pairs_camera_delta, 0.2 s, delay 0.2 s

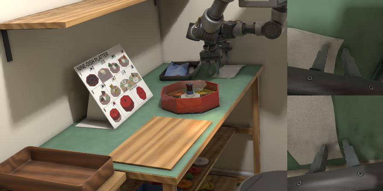R 457 -186 2549, 18 93 31, -88 2 47, 33. L 377 -127 2397, 21 91 36, -88 2 48, 30. Base. Camera 695, -10 -94 -31

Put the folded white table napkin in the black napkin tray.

R: position x=+1 y=+6 z=+2 rotation rx=+0.3 ry=-0.1 rz=+0.2 | L: position x=+1 y=+6 z=+2 rotation rx=+0.3 ry=-0.2 rz=+0.3 | base forward=+0 left=+0 turn_left=+0.0
